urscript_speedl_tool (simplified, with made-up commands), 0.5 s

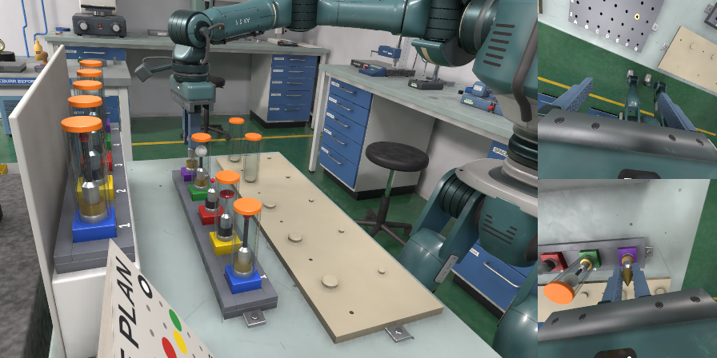R -134 261 717, 1 100 0, -51 1 86, 18. L 337 54 262, 0 100 0, -51 0 86, 110. Base. Camera 1213, 4 42 91, 100 -8 0

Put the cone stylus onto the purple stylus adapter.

right: speedl(in_tool([0.001, 0.000, 0.016, 0.00, 0.00, 0.00]), a=5)
right: rq_move(222)
left: speedl(in_tool([0.000, 0.000, 0.000, 0.00, 0.00, 0.00]), a=5)
left: rq_move(0)
set_base([0.000, 0.000, 0.000])
